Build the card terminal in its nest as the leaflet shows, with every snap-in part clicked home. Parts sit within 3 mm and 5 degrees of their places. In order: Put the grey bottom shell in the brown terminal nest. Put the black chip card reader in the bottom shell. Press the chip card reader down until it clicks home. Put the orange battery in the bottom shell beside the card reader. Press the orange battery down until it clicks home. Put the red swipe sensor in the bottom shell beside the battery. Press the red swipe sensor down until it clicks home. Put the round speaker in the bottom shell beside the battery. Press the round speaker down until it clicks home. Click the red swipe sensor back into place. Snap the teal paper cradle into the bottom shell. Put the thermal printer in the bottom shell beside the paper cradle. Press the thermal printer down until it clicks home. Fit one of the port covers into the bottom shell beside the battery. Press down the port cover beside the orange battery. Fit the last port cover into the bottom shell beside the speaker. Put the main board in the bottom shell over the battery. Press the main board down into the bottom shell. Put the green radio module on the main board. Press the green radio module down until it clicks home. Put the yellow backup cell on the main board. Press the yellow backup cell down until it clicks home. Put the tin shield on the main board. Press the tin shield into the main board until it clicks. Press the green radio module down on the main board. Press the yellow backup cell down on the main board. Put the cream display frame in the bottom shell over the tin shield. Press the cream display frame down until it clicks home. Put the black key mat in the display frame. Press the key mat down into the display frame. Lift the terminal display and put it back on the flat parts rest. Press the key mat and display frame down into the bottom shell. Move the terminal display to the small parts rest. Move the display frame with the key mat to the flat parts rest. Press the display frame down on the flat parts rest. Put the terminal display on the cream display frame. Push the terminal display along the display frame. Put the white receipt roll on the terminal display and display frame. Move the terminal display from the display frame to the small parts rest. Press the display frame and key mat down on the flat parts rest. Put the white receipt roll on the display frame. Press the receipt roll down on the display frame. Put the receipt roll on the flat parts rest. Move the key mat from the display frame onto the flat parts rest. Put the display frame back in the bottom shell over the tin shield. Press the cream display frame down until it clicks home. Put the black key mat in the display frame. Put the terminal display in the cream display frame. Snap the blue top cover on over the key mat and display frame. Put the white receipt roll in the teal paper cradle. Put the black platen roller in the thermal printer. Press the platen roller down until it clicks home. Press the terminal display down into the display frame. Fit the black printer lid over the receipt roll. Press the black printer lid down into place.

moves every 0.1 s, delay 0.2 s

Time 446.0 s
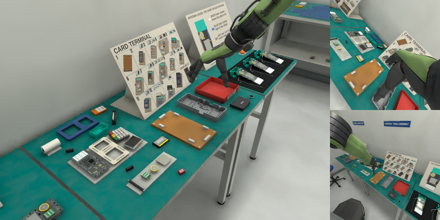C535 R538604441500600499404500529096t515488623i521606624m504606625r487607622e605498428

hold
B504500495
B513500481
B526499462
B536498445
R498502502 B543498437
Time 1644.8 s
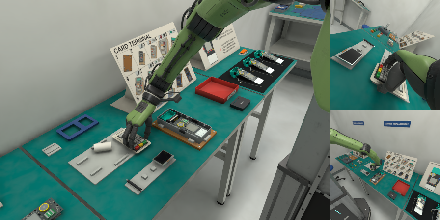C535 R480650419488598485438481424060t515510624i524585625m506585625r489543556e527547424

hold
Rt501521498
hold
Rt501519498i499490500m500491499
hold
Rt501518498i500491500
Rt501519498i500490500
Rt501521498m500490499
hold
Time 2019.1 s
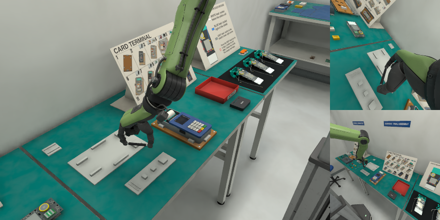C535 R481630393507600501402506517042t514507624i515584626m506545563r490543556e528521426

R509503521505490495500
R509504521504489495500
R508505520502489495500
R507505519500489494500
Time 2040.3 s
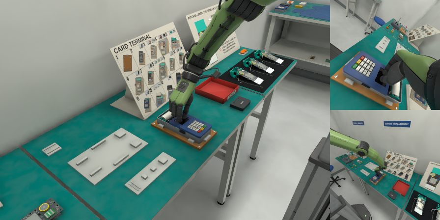C535 R519642442500600501438501421000t515535625i516558625m506544574r490540566e552535428

hold
Ri500501501
hold
Rt499499499
Ri500502500
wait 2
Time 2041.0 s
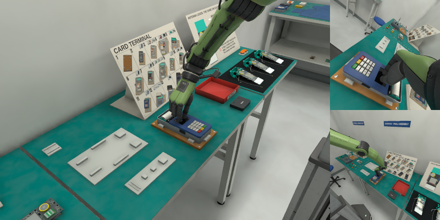C535 R519641442500600501438501421000t515535624i516557626m506544574r490540566e552535428

Ri499502500
Rt500501501
Ri499502501
R500501499
R500502499t501503499i500498500
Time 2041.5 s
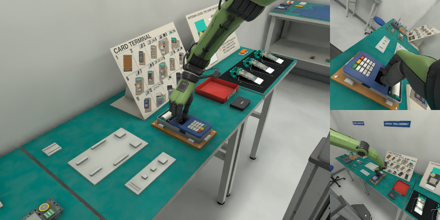C535 R519642442500600501438501421001t515535624i516558625m506544574r490540566e552535428

Rt501505499i501496499m500500497r500500498
Rt500503499i500498499r500500497
Rt500497500i500503500m500500501r500500501
Rm500500502
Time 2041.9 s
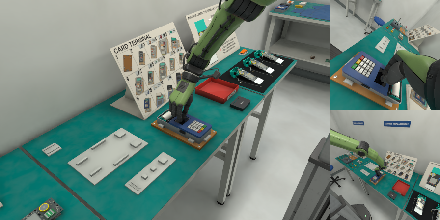C535 R518642442500600501438501421000t515539624i516555625m506544573r490540565e552535428

Rt500496501i499505501
Rt500496501
Ri499505502
hold
Rt500497501i499505502
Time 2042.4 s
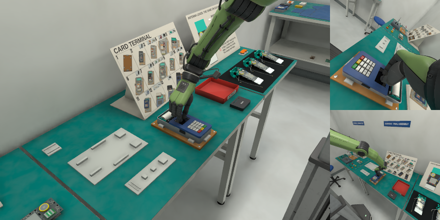C535 R519642442500600501438501422000t515537624i516556624m506544574r490540566e552535428

Ri499506502
Rt500498501
R500502500
hold
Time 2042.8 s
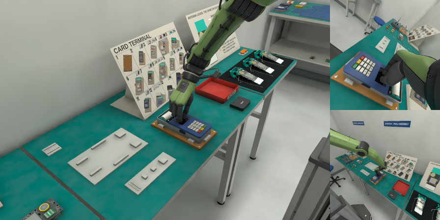C535 R519642442500600501438501422001t515535624i516557625m506544574r490540566e552535428

Ri499505501
hold
Rt499499501
hold
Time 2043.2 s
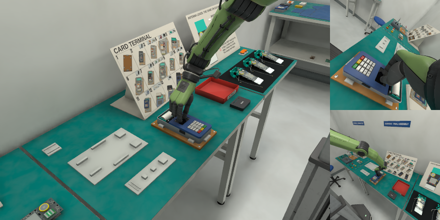C535 R519641442500600501438501422001t515535625i516558626m506544574r490540566e552535428

R499503499
R499504499
Rt499499500
R499501501i499505500
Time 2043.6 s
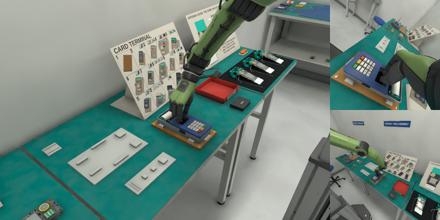C535 R519641442500600501438501422001t515535625i516558626m506544574r490540566e552535428

Rt499499499
hold
hold
hold
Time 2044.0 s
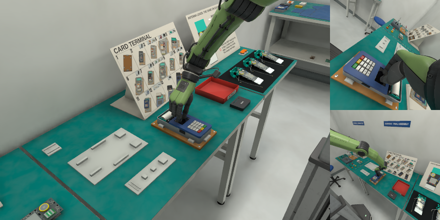C535 R519642443500600501438501421002t515535625i516560625m506544574r490540566e552535428

Rt500501500i499502501
R500498499t501501500e501497500
R500492499t501501500i500501501e501491500
R500486499i500499500e500485500
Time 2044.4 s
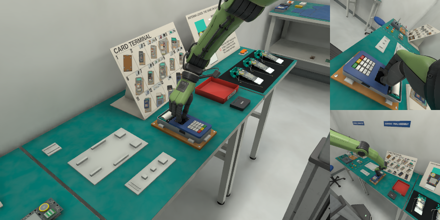C535 R519642443500600501438501421003t514534624i515561625m506544574r490540566e552535428

R500484499i500497499e500484500
R501489499i500497499
hold
Ri500499500
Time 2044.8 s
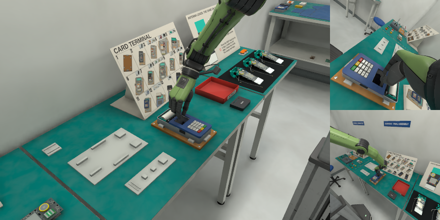C535 R518637443500600501438501422002t515535624i515560626m506544574r490540566e552530428

R499500501
hold
hold
Rt500498501i500503501m500500501
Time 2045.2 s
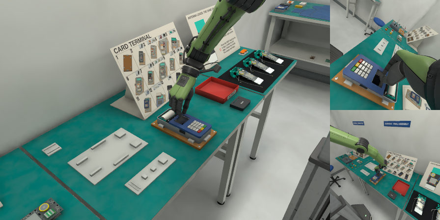C535 R519636443500600501438501421001t515535624i516559625m506544574r490540566e552530428

Rt499488503i500512503m499501512
Rt499472502i503531502m498515536
Rt501466500i504533500m499546547
Rt501469497i505529497m501558534
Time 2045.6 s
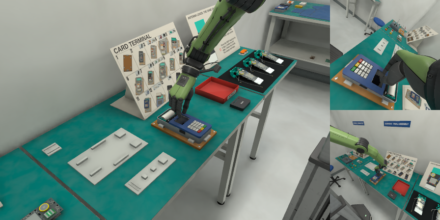C535 R518636443500600501438501421007t515531626i516563627m506543578r490540566e552530428

Rt501479496i506518496m502544512
Rt500488497
Rm500507499
Rm500503500
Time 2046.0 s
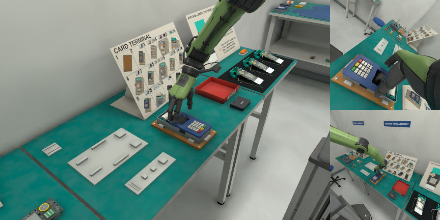C535 R518636443500600501438501421092t515493625i521601626m506599626r490540566e552530428

Ri500503499 B500500499
B500500495
B500500489
B500500481
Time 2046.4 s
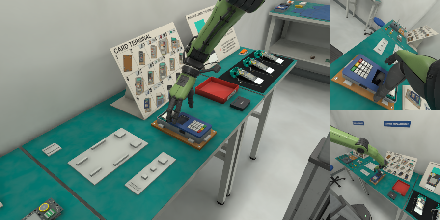C535 R518636443500600501438501421096t515487623i524604625m506606625r490540566e552530428

B500500474
B500500467
R501499500 B500500461
R501499500 B500500454
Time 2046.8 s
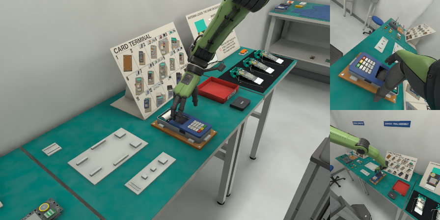C535 R524636447500600501434501425096t515487623i524606624m506606625r490540566e557530431

B500500449
R501500500 B500500443
B500500438
R501500500 B500500433
